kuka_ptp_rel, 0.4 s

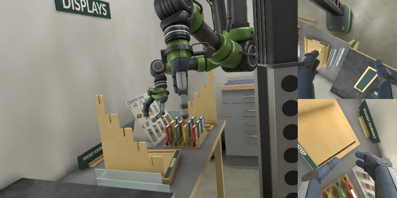R joints -9 -13 103 23 -93 39, 429 -128 213, 48 2 -88, 73 -57 38, 38, tips 0 -28 146, 12 27 147, -12 27 147. L joints 49 -6 129 -16 -103 -145, 281 462 386, 0 -26 -97, 0 97 -26, 126, tips 0 75 145, 12 -74 147, -12 -74 147. Torso joints 842. Base. Camera 295 1140 504, 10 -98 -16, -99 -9 -11

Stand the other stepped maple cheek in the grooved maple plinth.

R: PTP_REL {A1 18.57, A2 1.20, A3 -1.77, A4 -13.36, A5 -9.27, A6 -43.23}
R: GRIP(37.8)
